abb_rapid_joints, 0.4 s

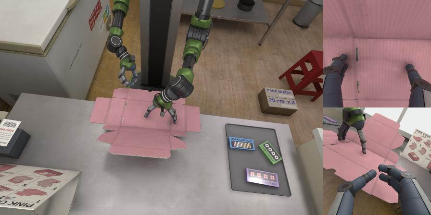R joints 0 -38 110 67 -50 -13, 385 -112 840, 95 22 -23, 31 -83 46, 4, tips 0 -10 143, 12 11 145, -12 11 145. L joints -11 8 89 38 -82 94, 539 70 797, 17 1 -98, -5 -100 -2, 126, tips 0 75 145, 12 -74 147, -12 -75 146. Torso joints 644. Base. Camera 984 46 1624, -52 2 -85, -9 99 8
T_ROB_R: MoveAbsJ [-0.3,-37.6,109.8,67.3,-49.5,-13.1], vmax, fine, tool0;
T_ROB_R: g_MoveTo 4.1;
T_ROB_R: Set_thumb [0.0,-10.1,143.2];
T_ROB_R: Set_index [11.5,11.1,145.0];
T_ROB_R: Set_middle [-11.5,11.1,145.0];
T_ROB_L: MoveAbsJ [-11.0,7.6,88.6,37.6,-82.1,93.8], vmax, fine, tool0;
T_ROB_L: g_MoveTo 126.1;
T_ROB_L: Set_thumb [0.0,75.2,145.1];
T_ROB_L: Set_index [11.5,-74.0,146.7];
T_ROB_L: Set_middle [-11.5,-74.5,146.1];
Set_torso [643.8];
Set_base [0.0,0.0,0.0];

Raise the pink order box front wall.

T_ROB_R: MoveAbsJ [-15.1,-37.2,99.8,84.5,-38.2,13.3], vmax, fine, tool0;
T_ROB_R: g_MoveTo 0.0;
T_ROB_R: Set_thumb [0.0,-8.8,143.0];
T_ROB_R: Set_index [11.5,9.1,144.7];
T_ROB_R: Set_middle [-11.5,9.1,144.7];
T_ROB_L: MoveAbsJ [-10.9,7.8,86.4,37.6,-80.7,92.6], vmax, fine, tool0;
T_ROB_L: Set_thumb [0.0,74.3,145.9];
T_ROB_L: Set_index [11.5,-73.2,147.0];
T_ROB_L: Set_middle [-11.5,-73.0,147.0];
Set_base [0.0,0.1,0.0];
